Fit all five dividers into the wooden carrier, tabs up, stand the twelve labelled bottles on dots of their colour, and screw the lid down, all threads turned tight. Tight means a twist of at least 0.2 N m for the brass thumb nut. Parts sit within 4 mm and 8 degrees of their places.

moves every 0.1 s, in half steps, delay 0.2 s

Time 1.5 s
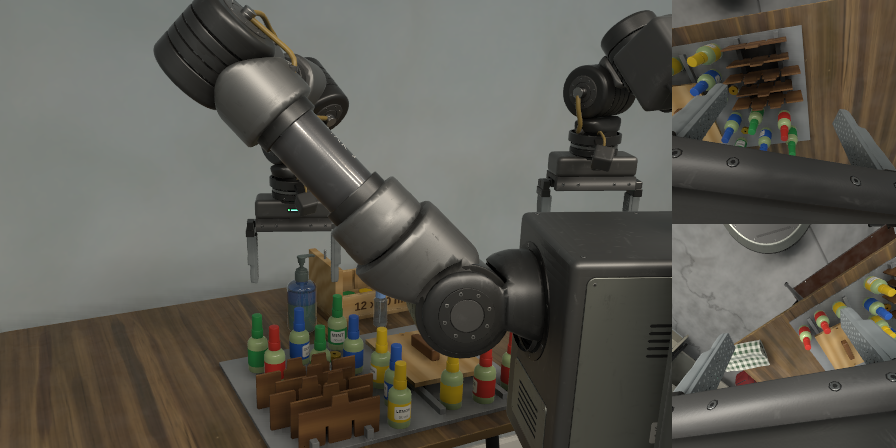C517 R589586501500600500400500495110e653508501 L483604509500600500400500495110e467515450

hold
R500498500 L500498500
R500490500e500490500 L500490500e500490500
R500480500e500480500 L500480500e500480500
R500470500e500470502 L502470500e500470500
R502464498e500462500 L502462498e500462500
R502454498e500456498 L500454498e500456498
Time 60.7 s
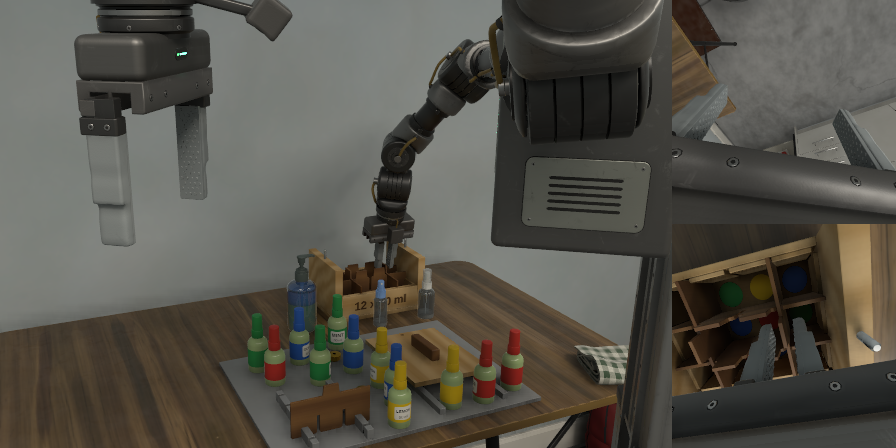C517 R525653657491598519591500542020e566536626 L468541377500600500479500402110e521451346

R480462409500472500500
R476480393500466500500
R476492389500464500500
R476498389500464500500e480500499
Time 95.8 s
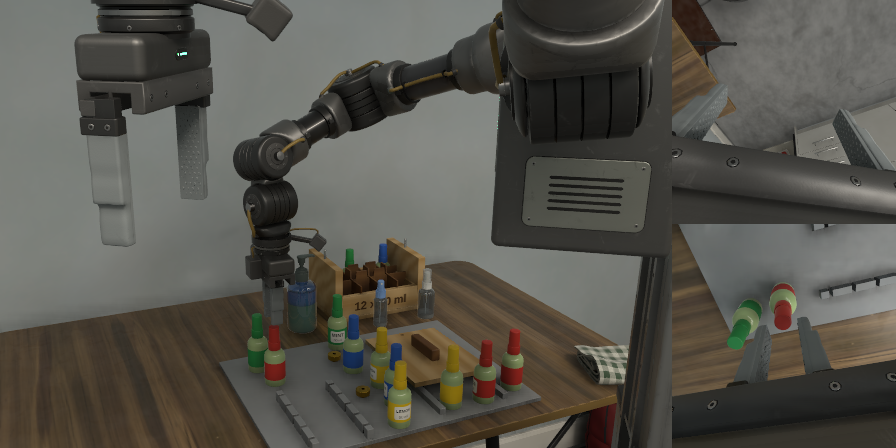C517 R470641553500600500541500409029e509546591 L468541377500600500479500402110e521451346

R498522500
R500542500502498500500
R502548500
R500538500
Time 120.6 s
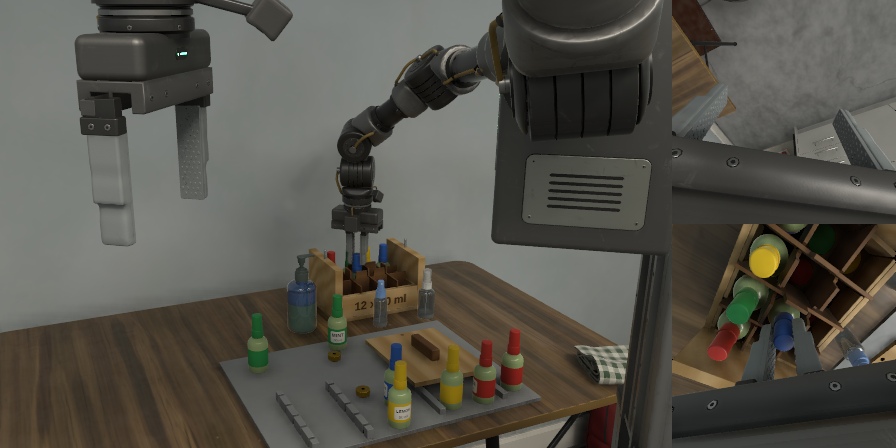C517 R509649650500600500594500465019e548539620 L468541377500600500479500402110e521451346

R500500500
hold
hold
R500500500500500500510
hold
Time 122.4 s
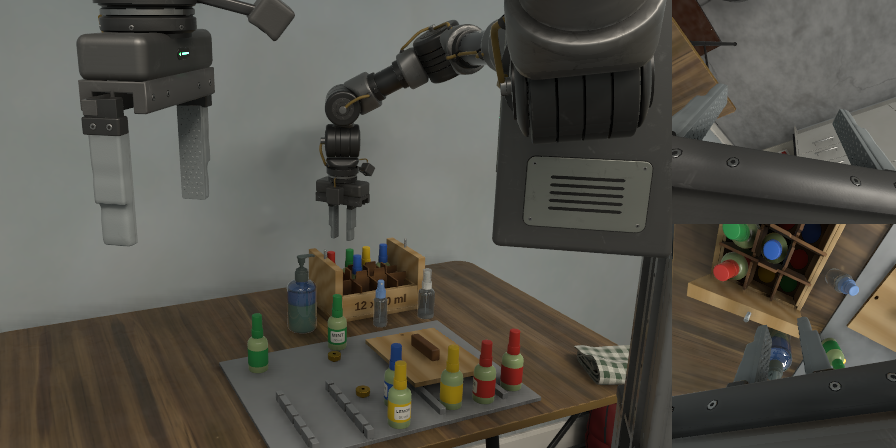C517 R499629632500600500587500450029e550527623 L469541377500600500479500402110e521451346

R440498398500528500500e437508472
R442500398500528500500e435506469
R440500398500526500500
R440500398500526500500
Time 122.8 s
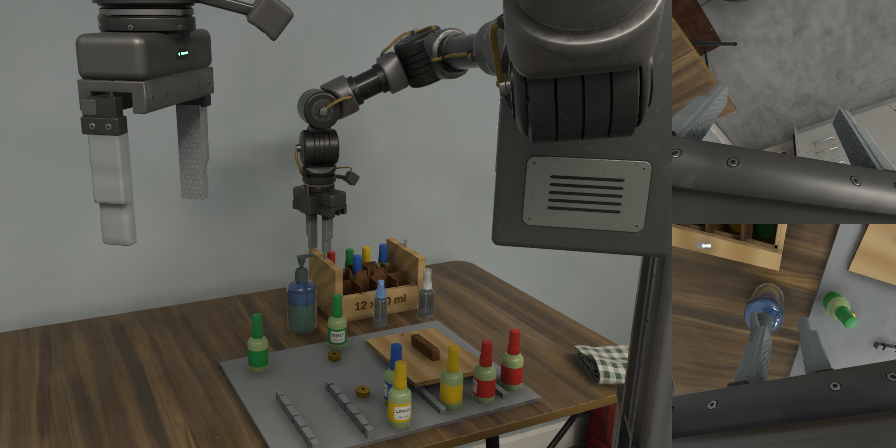C517 R487628611500600500575500434029e540529619 L469541377500600500479500402110e521451346

R440500400500526500500
R442502398498528500500
R442506400500528500500
R444520406500526500500e431522435
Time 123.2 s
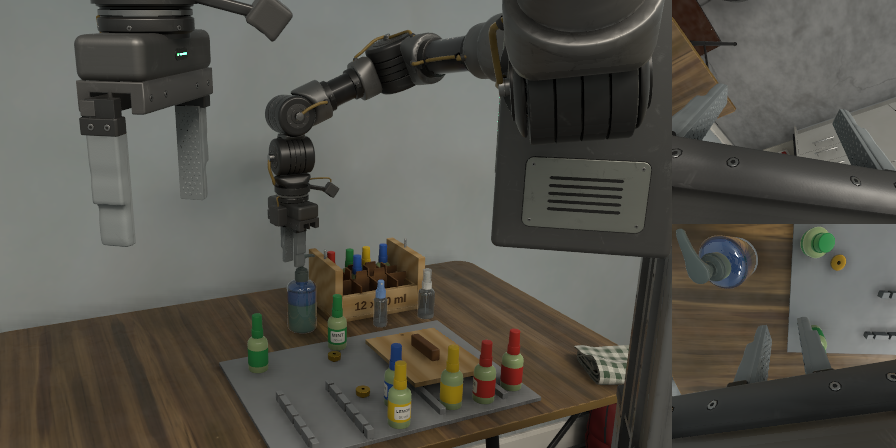C517 R475628590500600500561500421029e525532610 L468541377500600500479500402110e521451346

R451542414500522500500e437532430
R463554435500516500500e458540442
R479554463500510502500e474536459
R491540486
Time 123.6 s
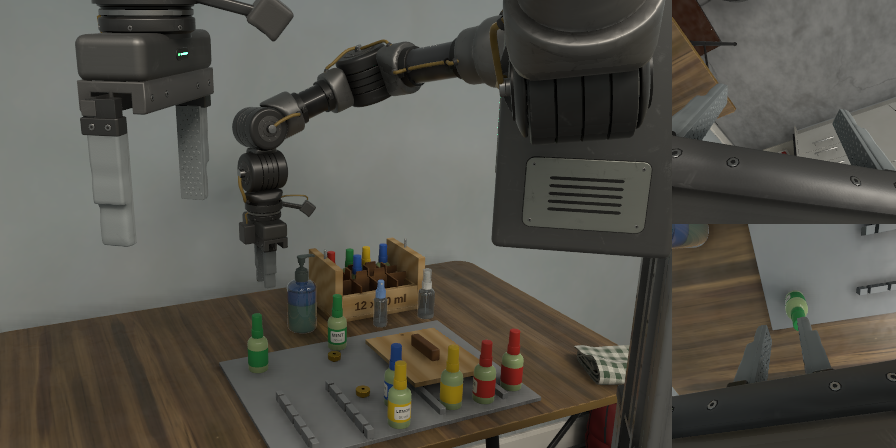C517 R464633570500600500546500411029e511537597 L468541377500600500479500402110e521451346

R500518500
hold
R500498502500500500500
hold
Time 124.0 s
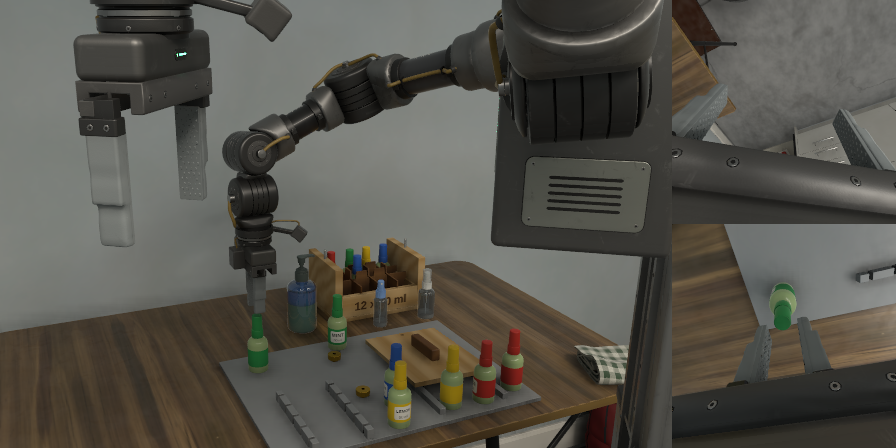C517 R461641565500600500542500409029e508543591 L468541377500600500479500402110e521451346

hold
R500522500
R500542500
R502550500
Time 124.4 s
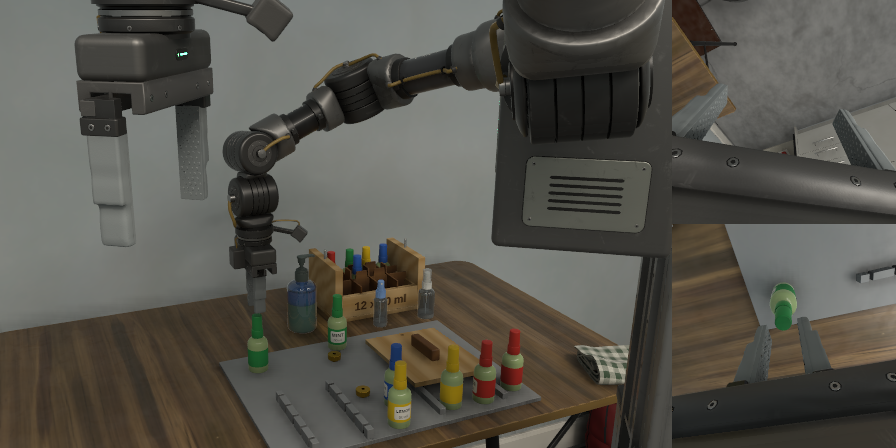C517 R461641566500600500542500409029e508542591 L468541377500600500479500402110e521451346

R500538500
R500522500
R500508500
hold
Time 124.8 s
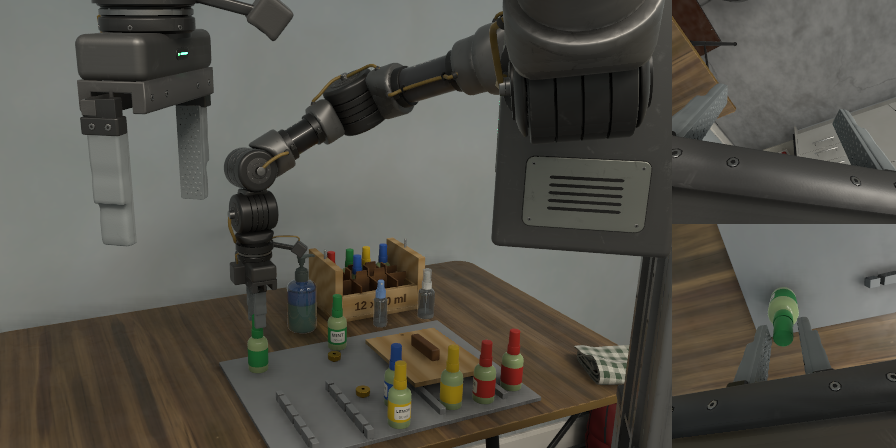C517 R461649566500600500542500409029e507548588 L468541377500600500479500402110e521451346

hold
hold
R500500500500500500486
hold
hold
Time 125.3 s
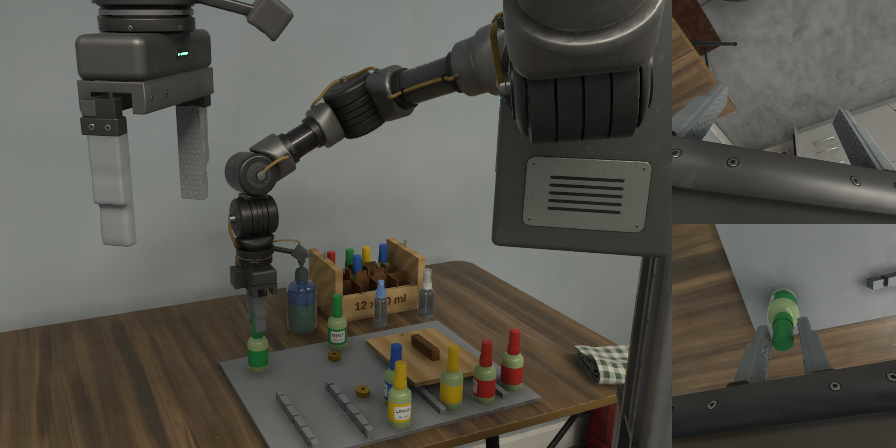C517 R461651565500600500542500409029e507549588 L468541377500600500479500402110e521451346

hold
R500490500
R500472500500500500494
R500446502
R500422500
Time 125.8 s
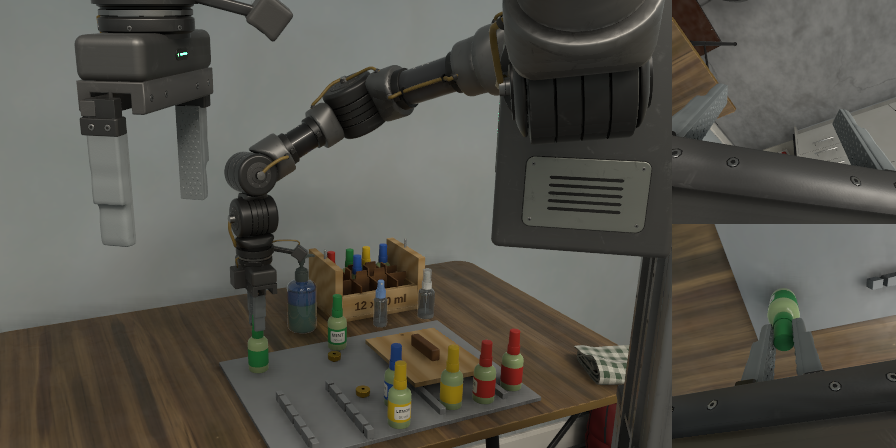C517 R461650565500600500542500409019e507548588 L468541377500600500479500402110e521451346

R502404500
R502392502e501432526
R506390508e505420528
R515392519e509406530
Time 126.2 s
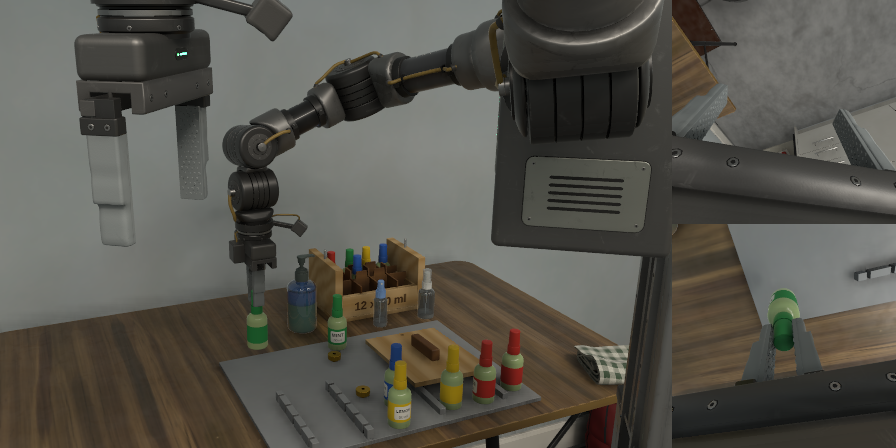C517 R461636566499600500542500409019e508540593 L468541377500600500479500402110e521451346

R528404539e526400539
R544424558e546414550
R559450576e564446558
R565474586e577474563
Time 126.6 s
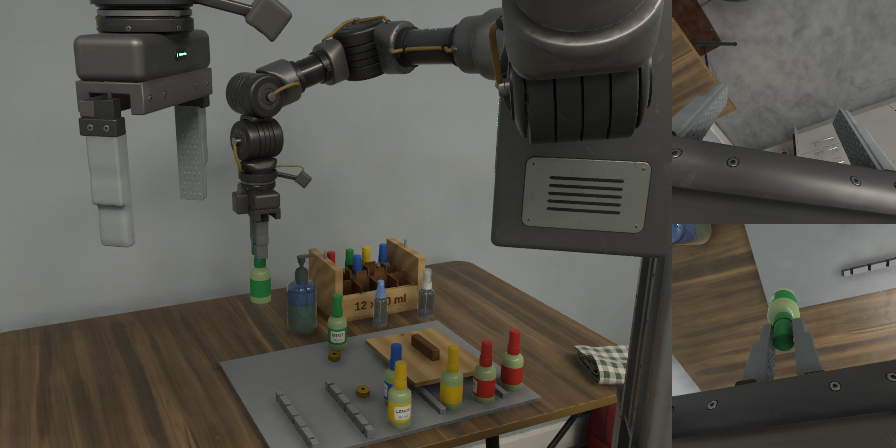C517 R464614570499600500542501409019e511522600 L468541377500600500479500402110e521451346

R568488591e582490561
R568498589e582500553
R568500589e584496549
R567500587
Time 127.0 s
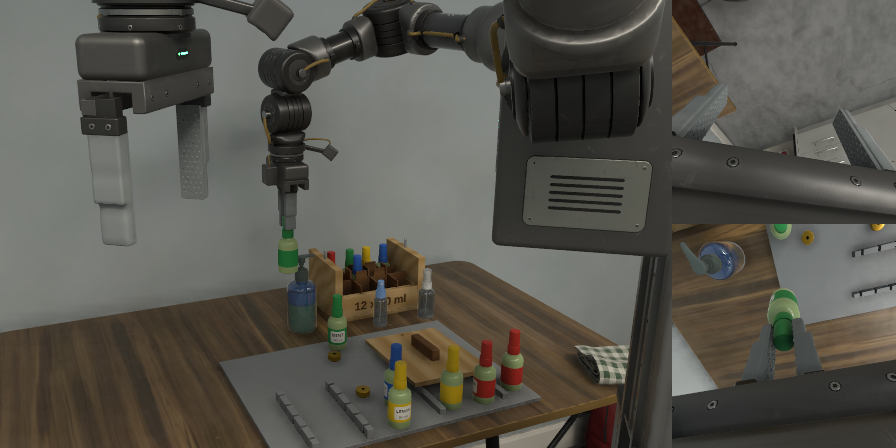C517 R476607586499600500542500409019e526514612 L469541377500600500479500402110e521451346

R568498589
R568500589
R568500591
R568500589
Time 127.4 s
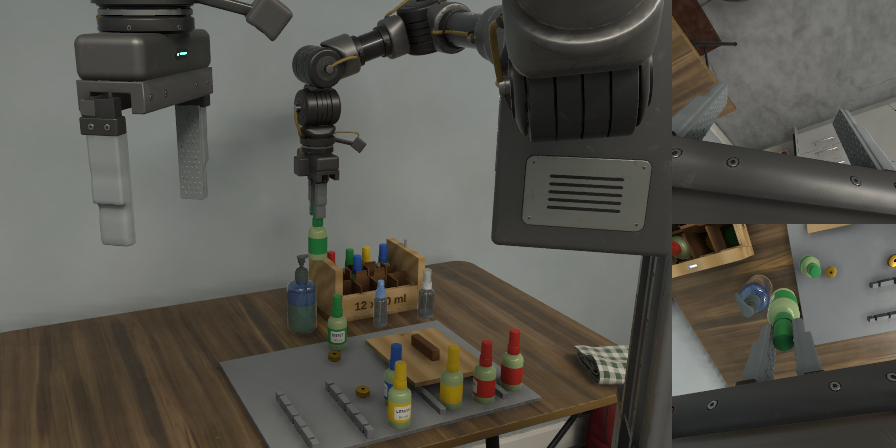C517 R490607605499600500542500409019e544514621 L468541377500600500479500402110e521451346

R567500587
R568498589
R568498589
R568500589
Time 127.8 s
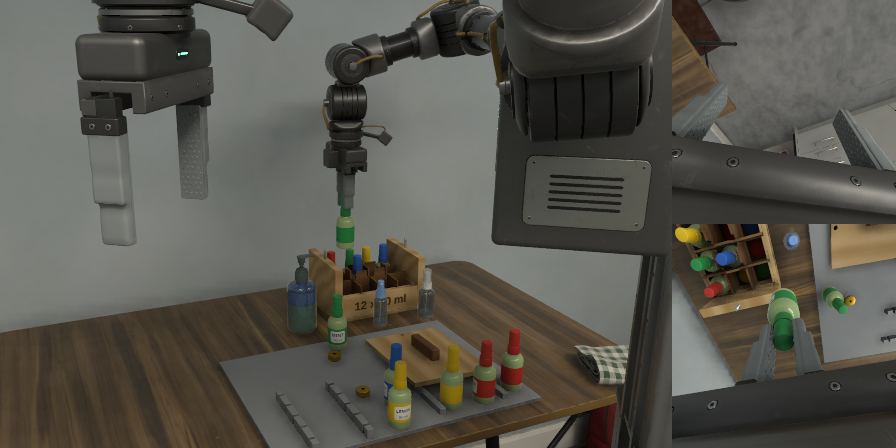C517 R504607624499600500542500409019e561515627 L468541377500600500479500402110e521451346

R568504589
R565508588
R561522582
R555540574
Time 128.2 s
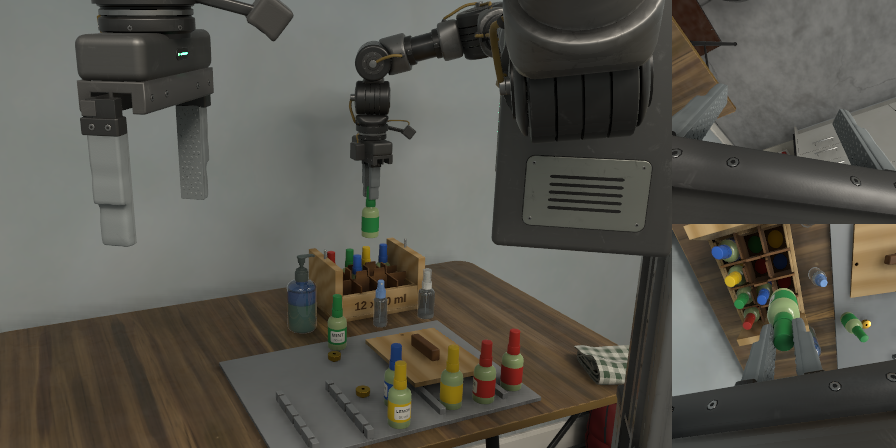C517 R518607643499600500542500409019e573517628 L469541377500600500479500402110e521451346

R542550556
R523550531
R506536510
R502518500
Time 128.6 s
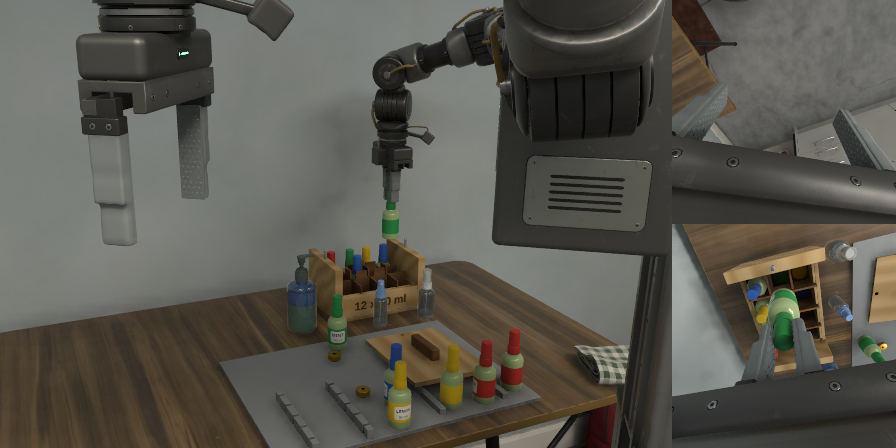C517 R530614658500600499542500409019e577520628 L469541377500600500479500402110e521451346

R500502498
hold
hold
R498520500
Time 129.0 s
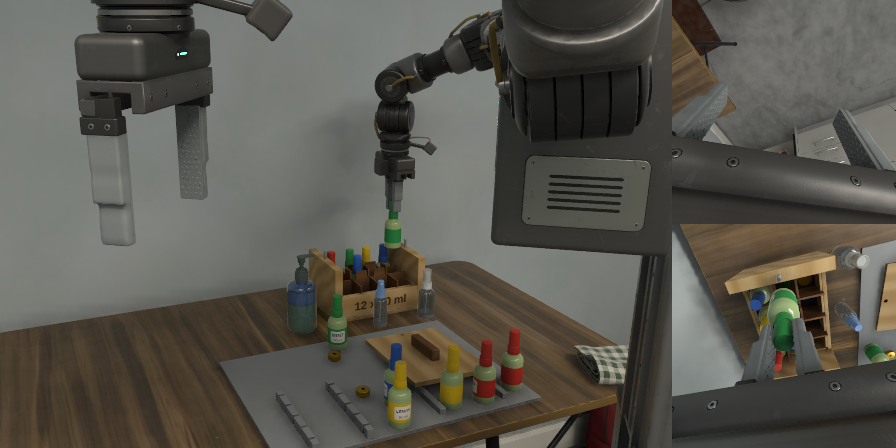C517 R530619659500600500542500409019e576521628 L468541377500600500479500402110e521451346

R498542500498500498500
R498550498
R498542500
R500534500e482506499
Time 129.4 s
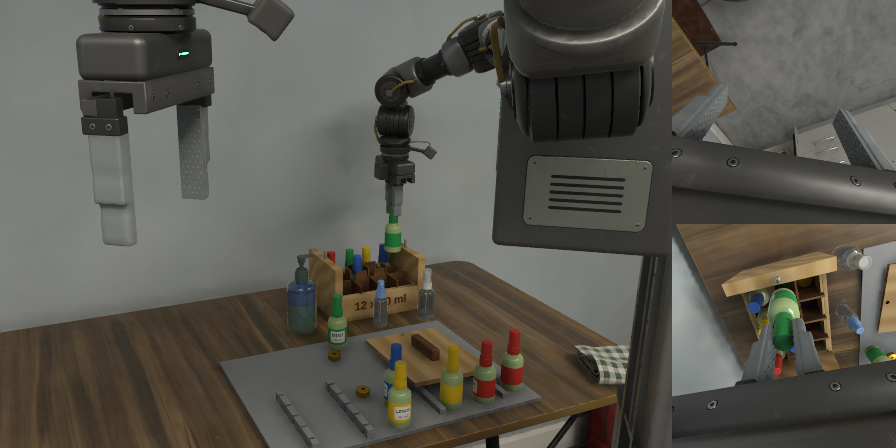C517 R530623659500600499542499409019e573523628 L469541377500600500479500402110e521451346

R502530500e484508499
R500532498e486512497
R500538498
R500550500
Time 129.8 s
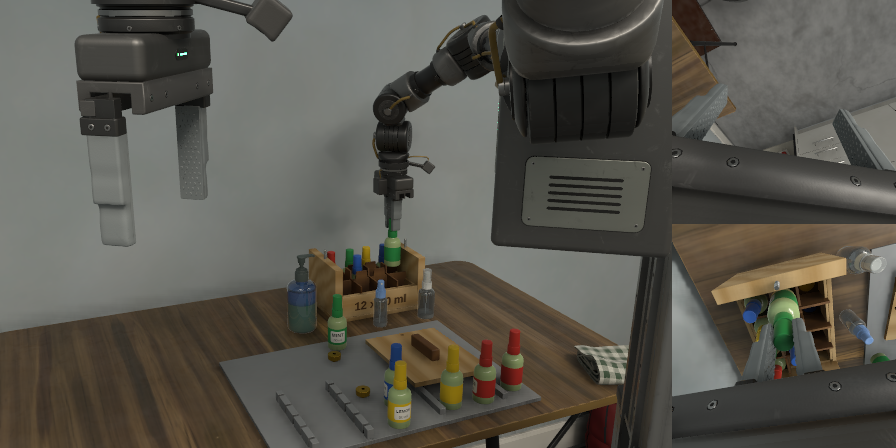C517 R530631659500600499542499409019e569525628 L468541377500600500479500402110e521451346

R500560500
R500558500
R500550500
R500536500
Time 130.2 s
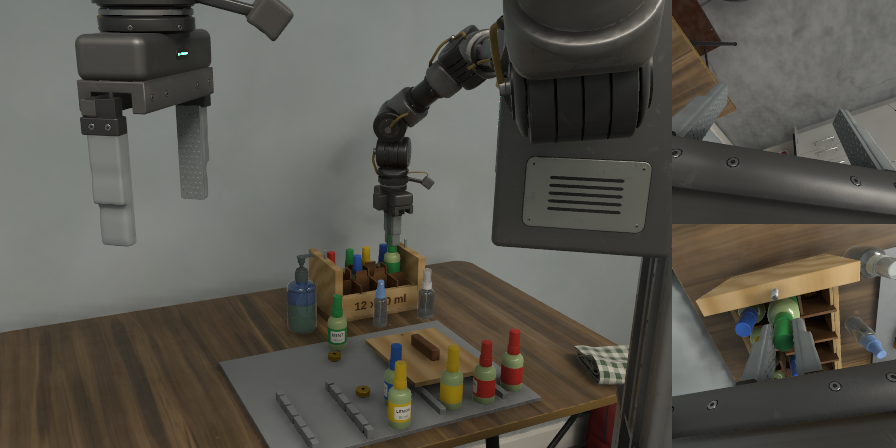C517 R530642659501600499542499409019e564531626 L468541377500600500479500402110e521451346

R502522500
R500508500
R500502500
hold
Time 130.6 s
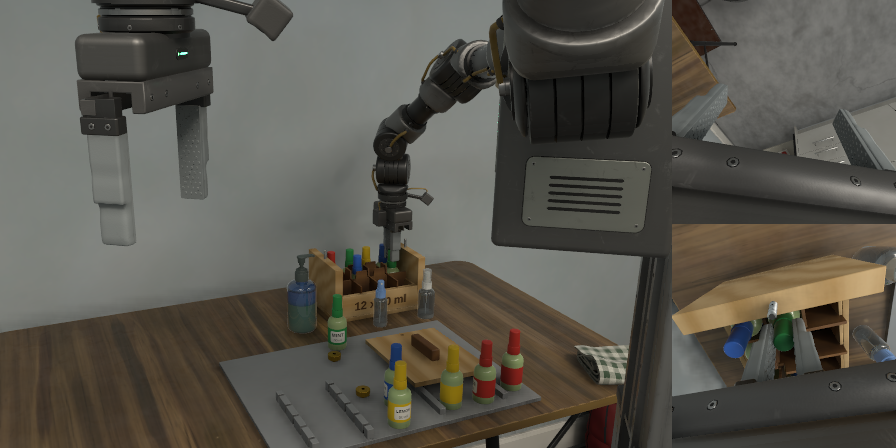C517 R530650659500600499542499409019e561537625 L468541377500600500479500402110e521451346

hold
R500500500500500500510
hold
hold
hold
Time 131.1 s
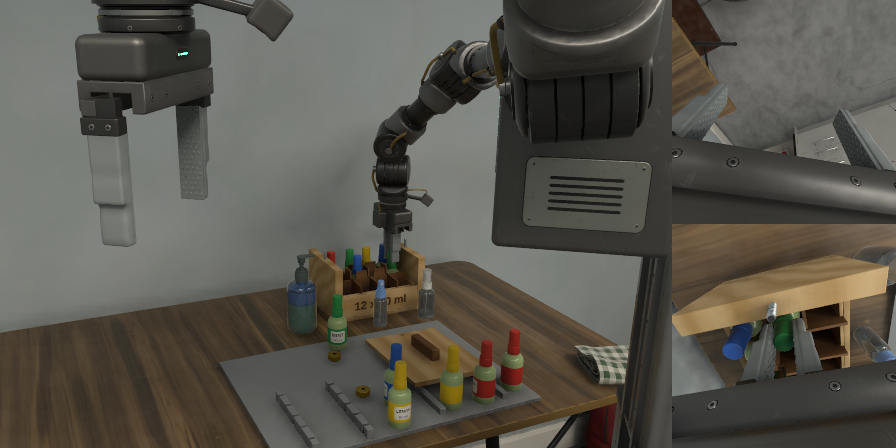C517 R530650659500600499542499409019e561537625 L468541377500600500479500402110e521451346

R502496500
R502478500
R500458498
R494442488
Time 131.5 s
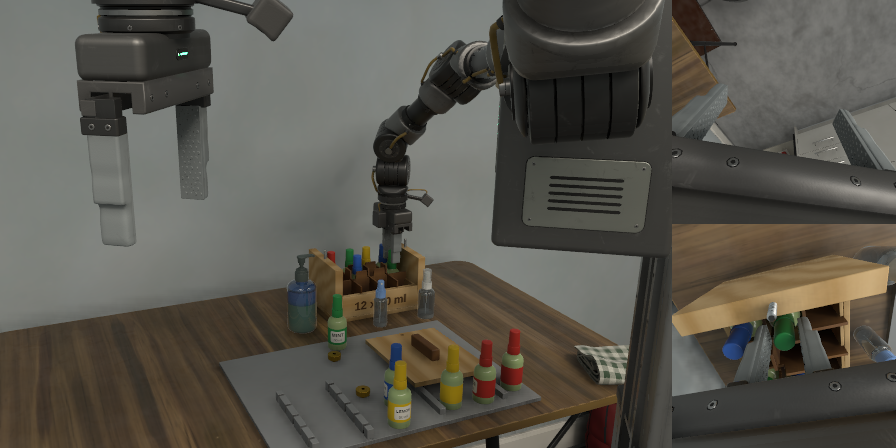C517 R530650659500600499542499409029e561537625 L468541377500600500479500402110e521451346

R487438472
R474450443
R461468417e512476504
R454484402e496484500
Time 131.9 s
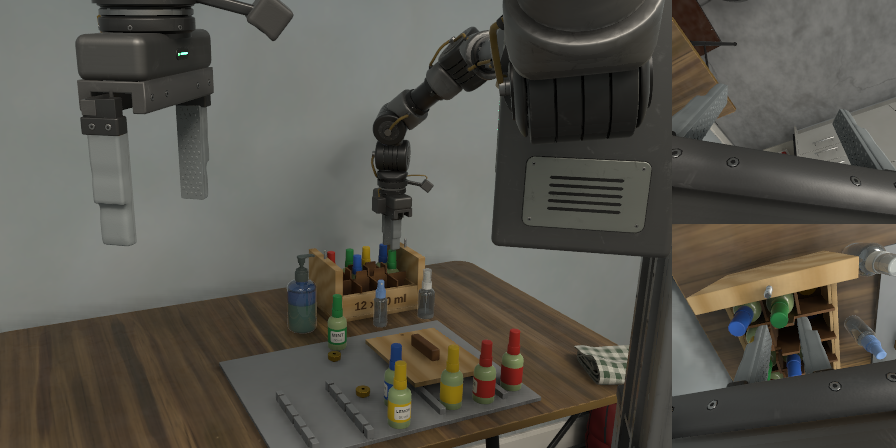C517 R529640657500600499542499409029e566530627 L469541377500600500479500402110e521451346

R452496398e478494499
R450502396e470500495
R452504398e462508493
R452504398e454506490
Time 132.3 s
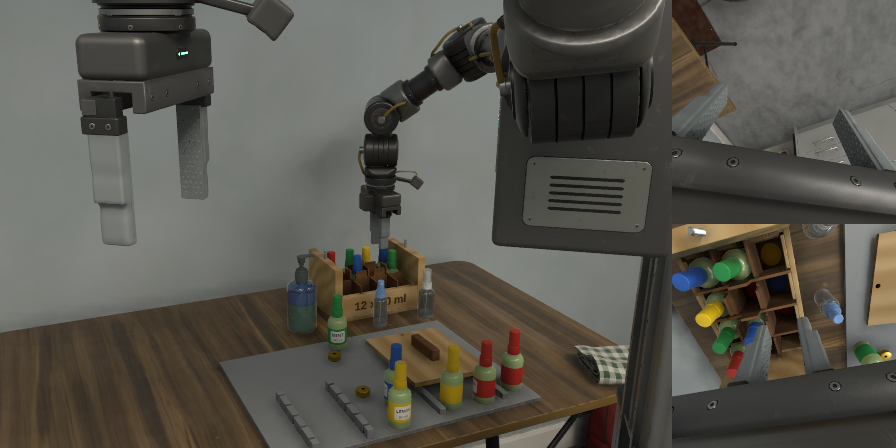C517 R520635638500600500542500409029e566526627 L469541377500600500479500402110e521451346

R452506398e447506488
R452506398e441512484
R452506400500500500500e437514480
R454510400e429512475
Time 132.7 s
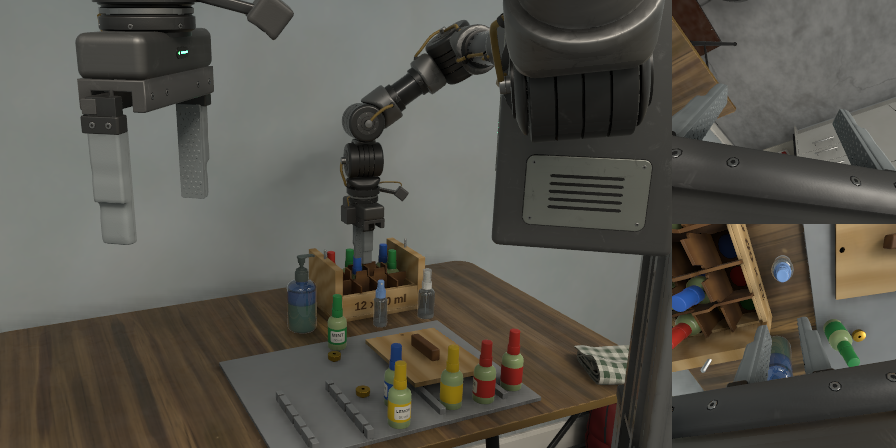C517 R510636616500600500542499409029e557527625 L469541377500600500479500402110e521451346

R458514406
R467520427
R478520455
R491514478
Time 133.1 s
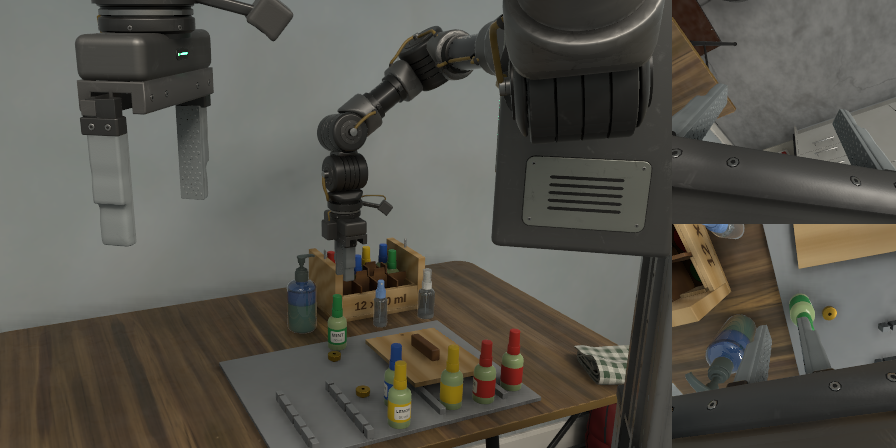C517 R501638596500600500542500409029e543531620 L468541377500600500479500402110e521451346

R498506494
R500502500500500502500
hold
R500498500
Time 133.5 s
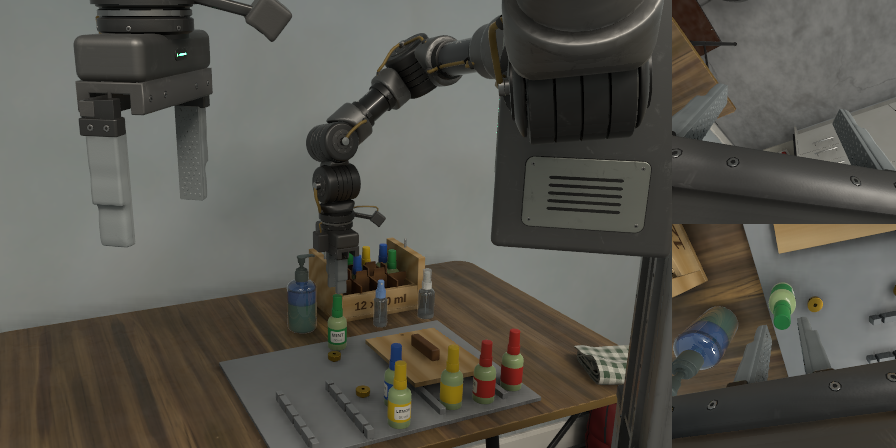C517 R498641590500600500542500409029e537534617 L468541377500600500479500402110e521451346

R500510502
R500532502
R502546502
R502542500
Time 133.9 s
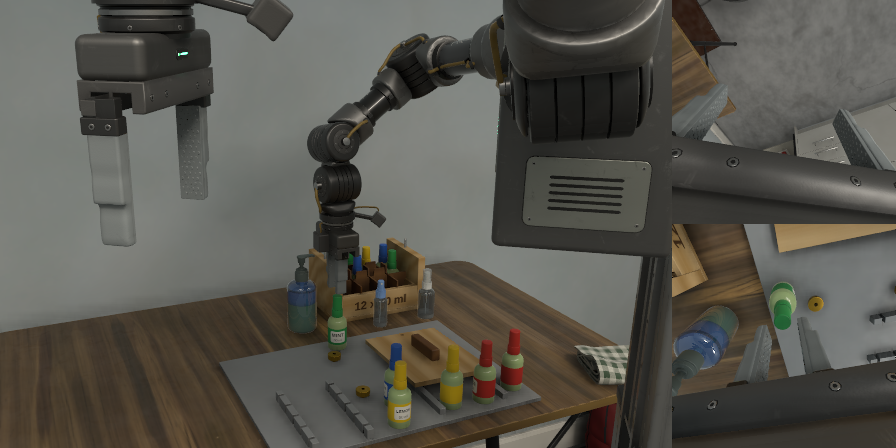C517 R498642590500600500542500409029e538534617 L468541377500600500479500402110e521451346

R500530500
hold
hold
hold
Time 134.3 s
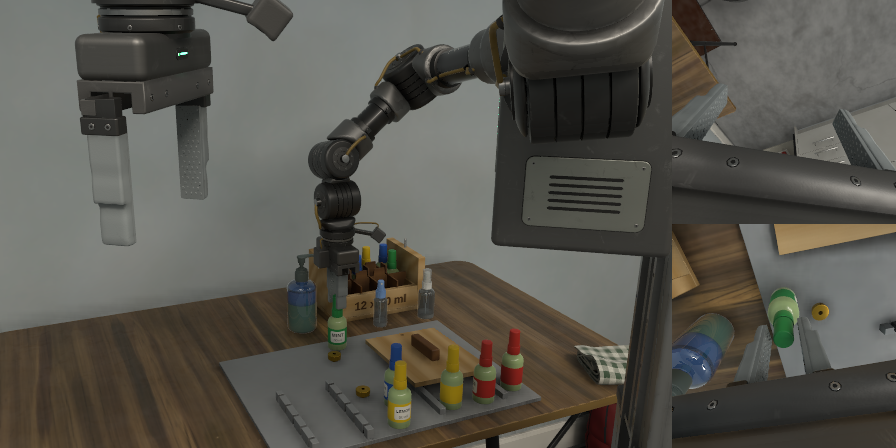C517 R498650590500600500542500409029e536539616 L468541377500600500479500402110e521451346

hold
R500500500500500500486
hold
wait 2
R502500500
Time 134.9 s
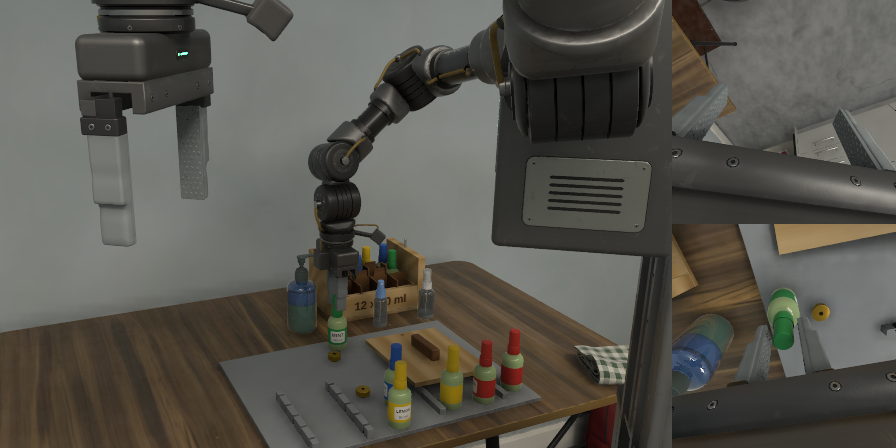C517 R498650590500600500542500409029e536539615 L468541377500600500479500402110e521451346

hold
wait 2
R500496500
R500480500500500500494
R500458500
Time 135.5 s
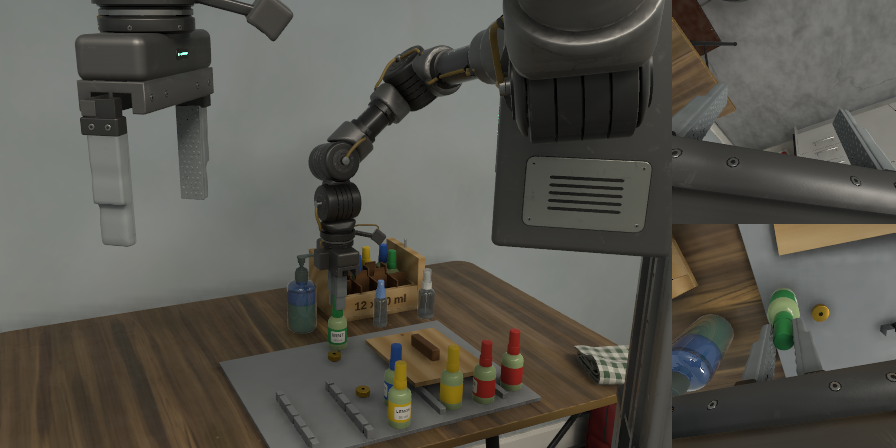C517 R498650590500600500542500409019e536539616 L468541377500600500479500402110e521451346

R500428502e513456516
R500406508e519442519
R503398530e535438525
R508404554e547440526
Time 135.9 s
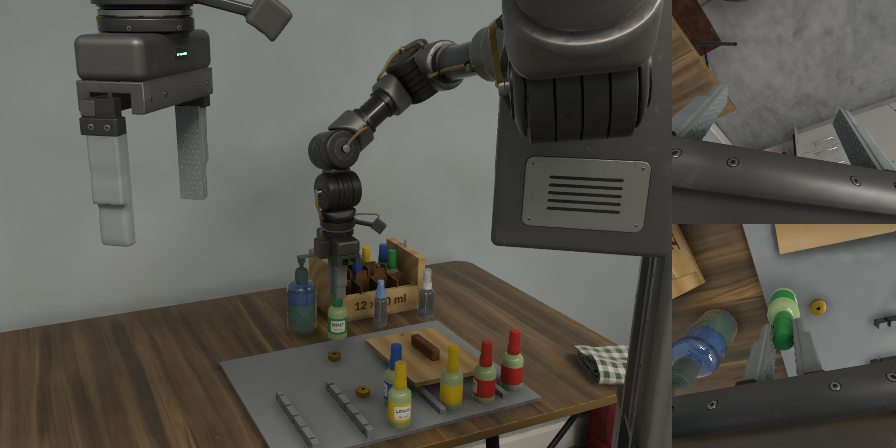C517 R498642590499600500542500409019e538535618 L468541377500600500479500402110e521451346

R511422582
R514442600
R514460612
R515474616
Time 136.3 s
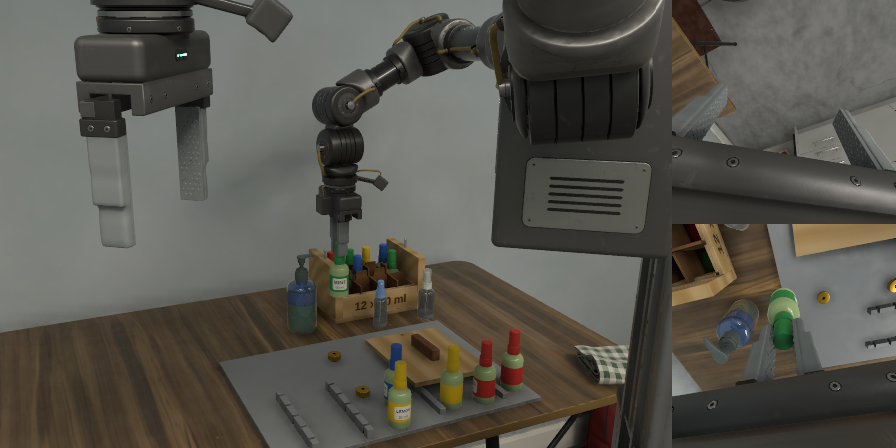C517 R500623600500600500542500409019e547523623 L468541377500600500479500402110e521451346

R512484612
R512492602
R509504572e504498502
R506516542e496500498
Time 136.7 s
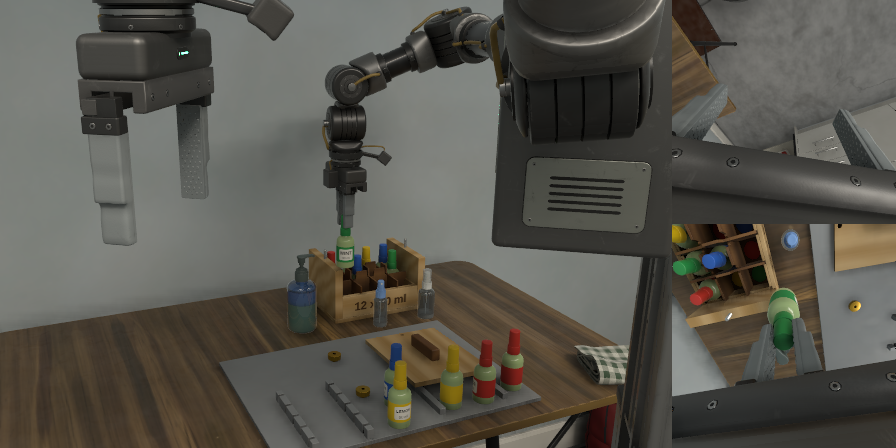C517 R503617624500600499542499409019e557520626 L469541377500600500479500402110e521451346

R501514516
hold
hold
hold
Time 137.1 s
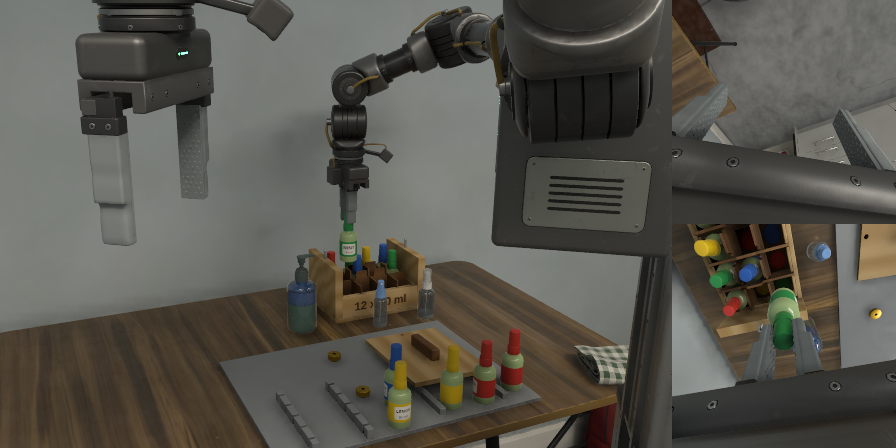C517 R504619634500600499542500409019e557520626 L468541377500600500479500402110e521451346

hold
R500520502
R498540502500500498500
R498550500
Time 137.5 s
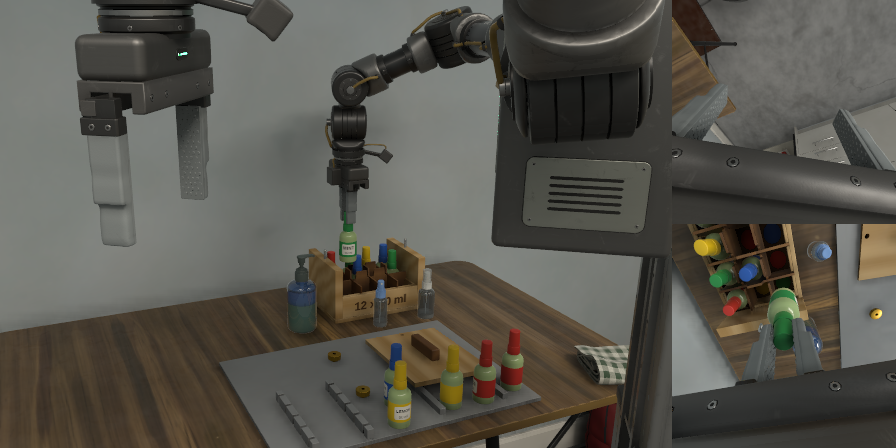C517 R504619634500600500542500409019e557520626 L469541377500600500479500402110e521451346

R498544500
R500536500
R502530500
R502532498
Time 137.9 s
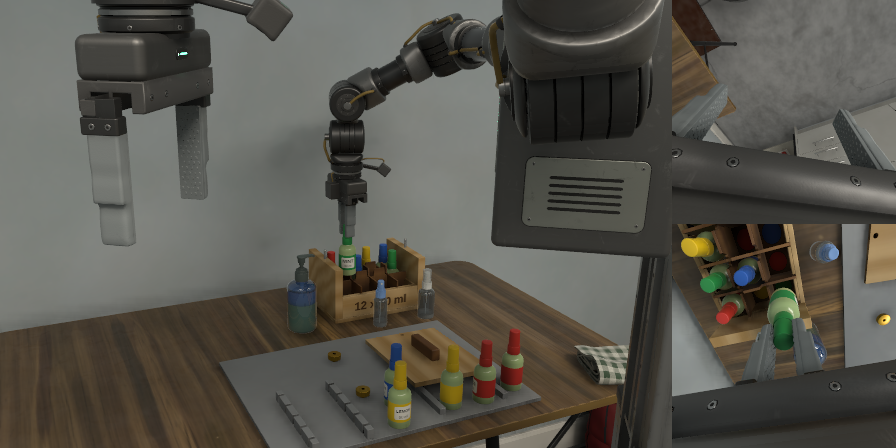C517 R503628634501600500542499409019e553524625 L468541377500600500479500402110e521451346

R500538498
R500550500
R500560500
R500560500
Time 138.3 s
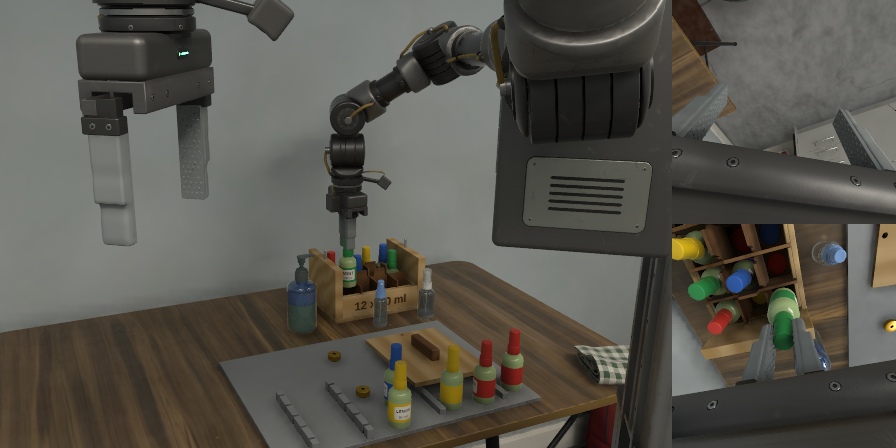C517 R504635634501600500542499409019e551528624 L469541377500600500479500402110e521451346

R500550500
R500534500
R500522500
R500510498
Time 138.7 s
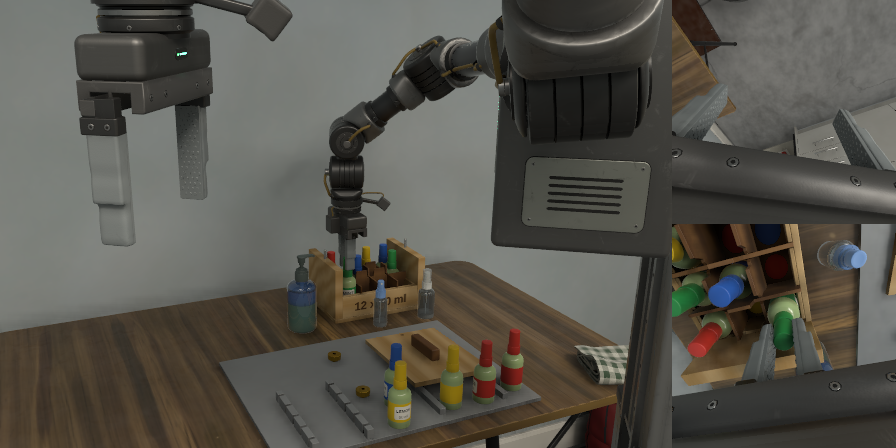C517 R503647634501600499542499409019e547536621 L468541377500600500479500402110e521451346

hold
hold
R500500502500500500510
hold
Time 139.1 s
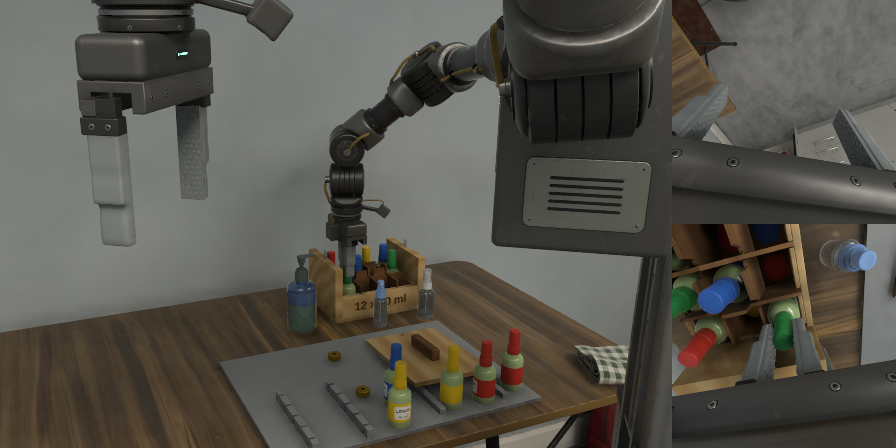C517 R503650634501600500542500409019e546538620 L468541377500600500479500402110e521451346

hold
hold
R500496498
R500478498e504480506
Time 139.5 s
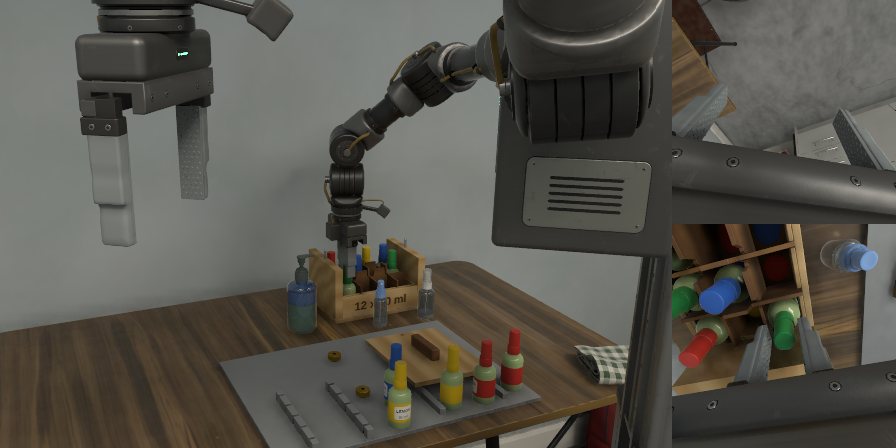C517 R503650634500600500542499409029e546538620 L468541377500600500479500402110e521451346

R502456498e512466512
R505442486e521458515
R509436468502496498500e525458515
R514450435504492494500
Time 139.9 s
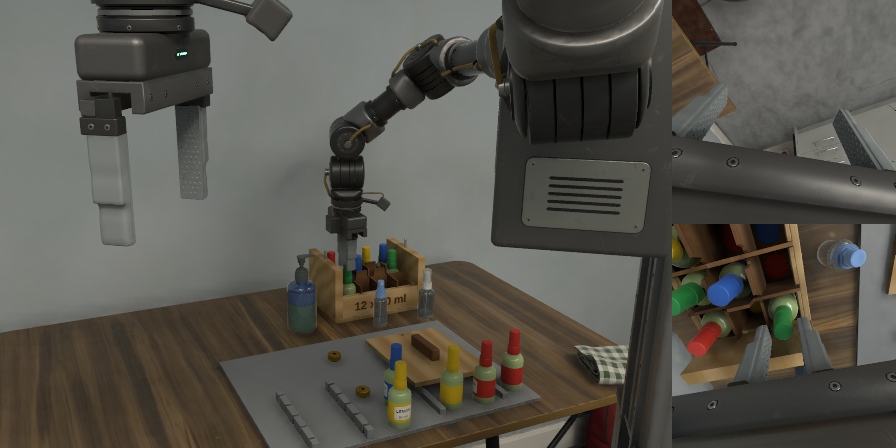C517 R503644634500600500542500409029e547534621 L468541377500600500479500402110e521451346

R520468409504490490500
R524486393504488488500
R524496391506488488500
R524502387506488488500
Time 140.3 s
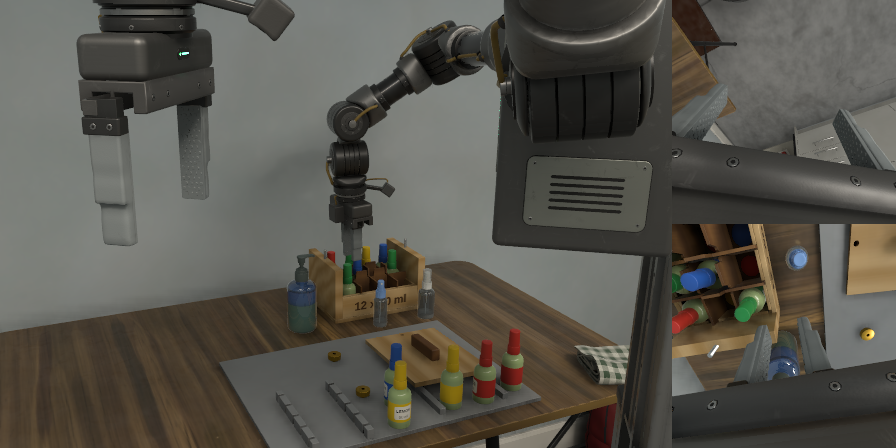C517 R507635619505600502547500412029e551528624 L469541377500600500479500402110e521451346

R526504389506486488500e441510476
R526504389506486490500e433510471
R524502391508488490500
R524502389508488490500
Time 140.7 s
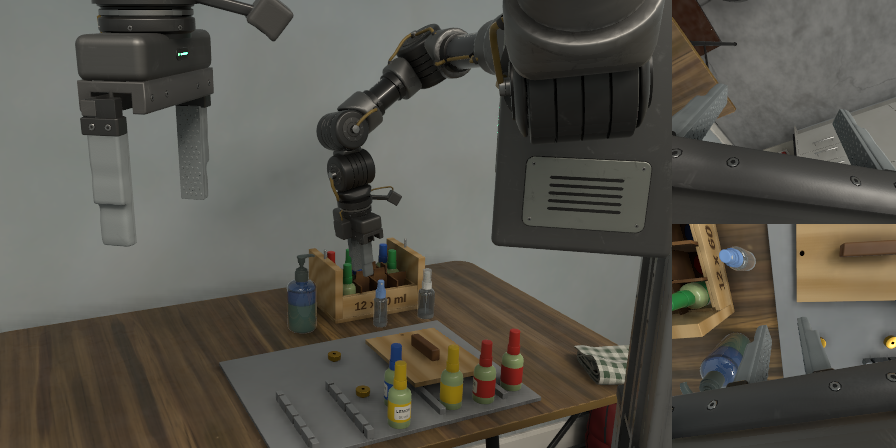C517 R512635597512599508555500417029e543529621 L469541377500600500479500402110e521451346

R524502389506488490500
R524502389506488490500e403526426
R524502391508488490500e388514404
R524502391508486490500e390516388
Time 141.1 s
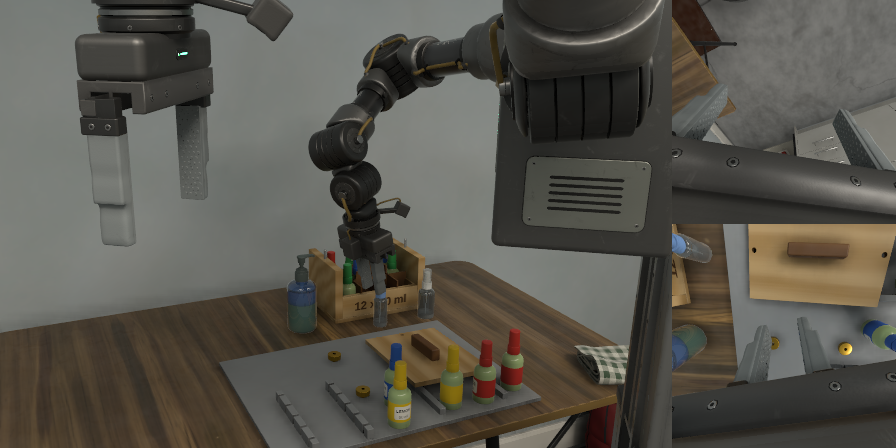C517 R517636574518597514562500422029e527534611 L468541377500600500479500402110e521451346

R524504391508488490500e397516374
R524508393508488490500e409520363
R522510399508488492500e427526365
R517516423506492494500e450520388
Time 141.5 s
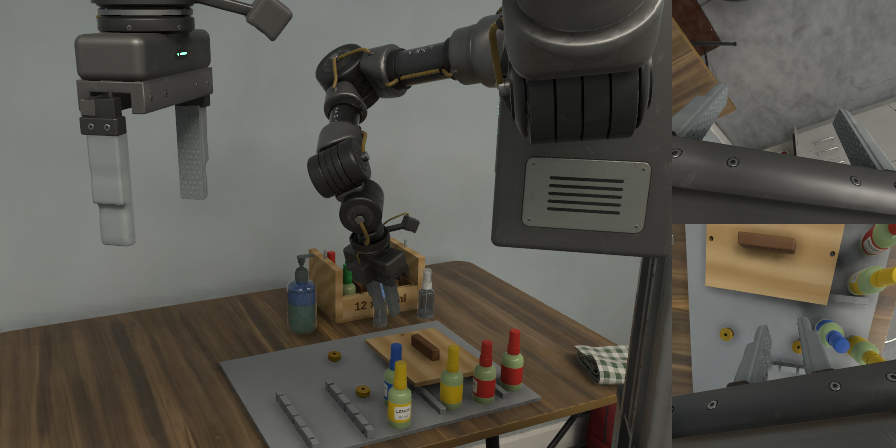C517 R522637551523595522569500428029e504537589 L468541377500600500479500402110e521451346

R512520449504496496500e469512419
R505516478e484502459
hold
hold
